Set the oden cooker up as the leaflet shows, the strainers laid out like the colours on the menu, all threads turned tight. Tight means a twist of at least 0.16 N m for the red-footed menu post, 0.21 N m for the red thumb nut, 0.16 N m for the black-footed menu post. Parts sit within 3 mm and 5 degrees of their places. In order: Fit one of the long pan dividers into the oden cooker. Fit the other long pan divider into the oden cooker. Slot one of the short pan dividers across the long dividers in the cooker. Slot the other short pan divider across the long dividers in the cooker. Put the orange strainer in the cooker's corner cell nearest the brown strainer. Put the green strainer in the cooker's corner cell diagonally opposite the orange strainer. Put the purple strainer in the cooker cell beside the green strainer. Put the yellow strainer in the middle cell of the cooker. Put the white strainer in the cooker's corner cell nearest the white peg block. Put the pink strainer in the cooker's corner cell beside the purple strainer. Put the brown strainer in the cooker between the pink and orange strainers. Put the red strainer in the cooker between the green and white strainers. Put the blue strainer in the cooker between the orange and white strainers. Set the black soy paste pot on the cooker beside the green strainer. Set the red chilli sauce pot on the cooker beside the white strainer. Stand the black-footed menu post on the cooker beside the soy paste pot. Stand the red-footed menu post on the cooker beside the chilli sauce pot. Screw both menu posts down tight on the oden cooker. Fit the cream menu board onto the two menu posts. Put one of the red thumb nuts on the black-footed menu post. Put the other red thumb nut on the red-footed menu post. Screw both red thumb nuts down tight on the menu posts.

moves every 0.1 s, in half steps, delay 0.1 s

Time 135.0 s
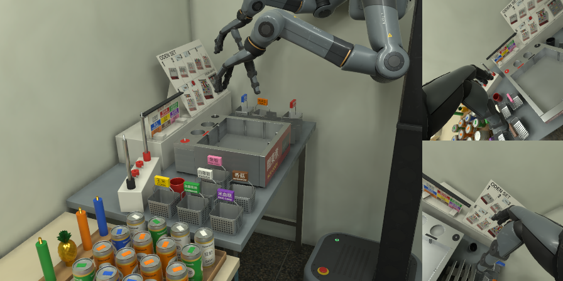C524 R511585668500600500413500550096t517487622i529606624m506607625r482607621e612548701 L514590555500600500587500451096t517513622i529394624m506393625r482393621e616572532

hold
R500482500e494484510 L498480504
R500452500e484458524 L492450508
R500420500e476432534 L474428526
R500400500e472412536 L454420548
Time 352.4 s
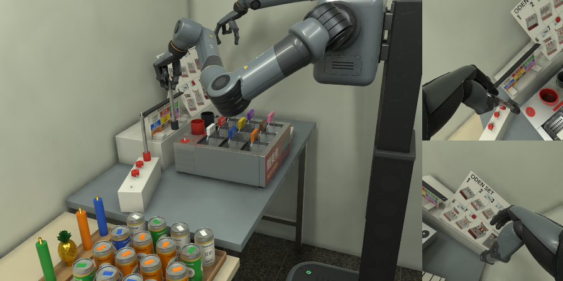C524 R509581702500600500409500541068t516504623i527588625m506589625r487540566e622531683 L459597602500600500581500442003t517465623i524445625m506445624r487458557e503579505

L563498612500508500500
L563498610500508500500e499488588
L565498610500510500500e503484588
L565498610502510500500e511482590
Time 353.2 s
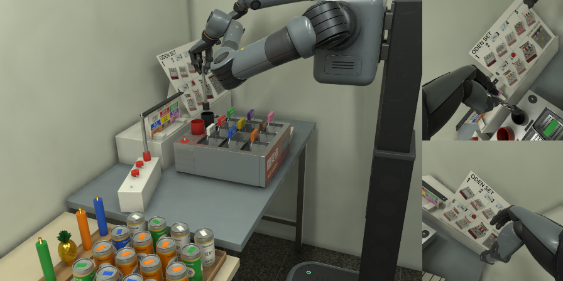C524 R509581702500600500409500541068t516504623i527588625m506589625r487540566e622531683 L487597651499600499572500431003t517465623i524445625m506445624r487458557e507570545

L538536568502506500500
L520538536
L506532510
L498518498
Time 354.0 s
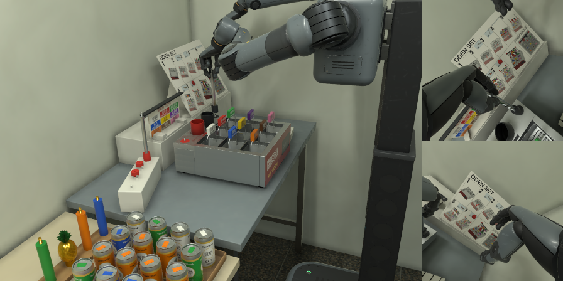C524 R509581702500600500409500541068t516504623i527588625m506589625r487540566e622531683 L493605661499600500571501429003t517465623i524445625m506445624r487458557e512570553

hold
hold
L504504498504500502500
L510508498508500506500
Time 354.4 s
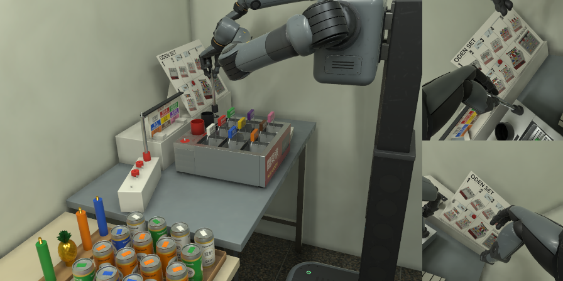C524 R509581702500600500409500541068t516504623i527589625m506589625r487540566e622531683 L493606661499600501571502429003t517465623i524445625m506445624r487458557e512570552

hold
L502500498
hold
hold
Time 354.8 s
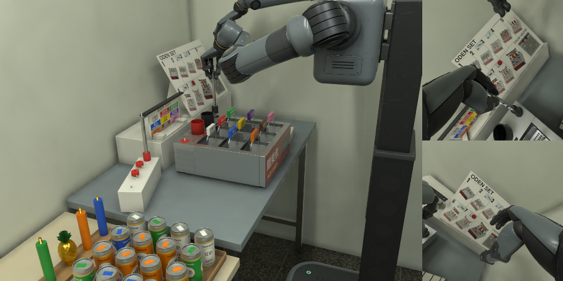C524 R509581702500600500409500541068t516504623i527588625m506589625r487540566e622531683 L494607661497600504570505429003t517465623i524445625m506445624r487458557e512572551

hold
hold
hold
L500502500
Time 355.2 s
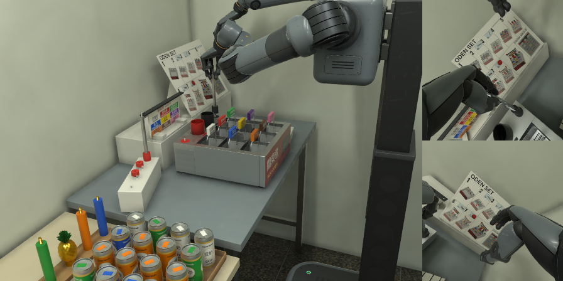C524 R509581702500600500409500541068t516504623i527588625m506589625r487540566e622531683 L494607661497600504570505429003t517465623i524445625m506445624r487458557e512572551

L500508500498500500500
L500512498
L502510498
L502510498
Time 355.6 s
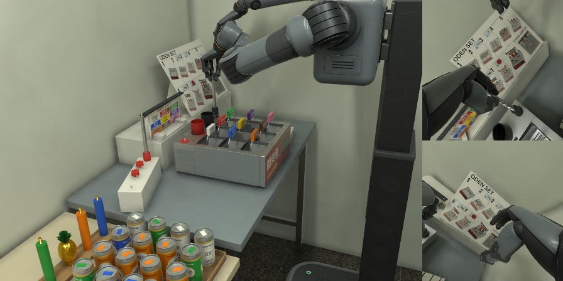C524 R509581702500600500409500541068t516504623i527588625m506589625r487540566e622531683 L494608661497600503570505429003t517465623i524445625m506445624r487458557e512572551

L500514500
L498516500
hold
hold
L498504498
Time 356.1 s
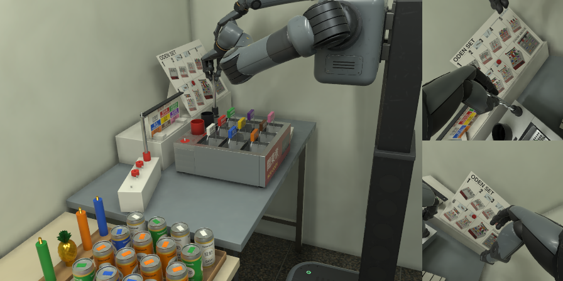C524 R509581702500600500409500541068t516504623i527589625m506589625r487540566e622531683 L494608661496600504570505429003t517465623i524445625m506445624r487458557e513572551

L498496498
L496496502
hold
L500500502
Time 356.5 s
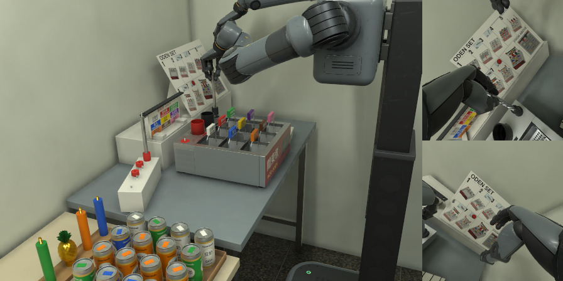C524 R509581702500600500409500541068t516504623i527589625m506589625r487540566e622531683 L493608661497600503571504429003t517465623i524445625m506445624r487458557e512572551

L502504500
L500508498
L500508500
L500508500
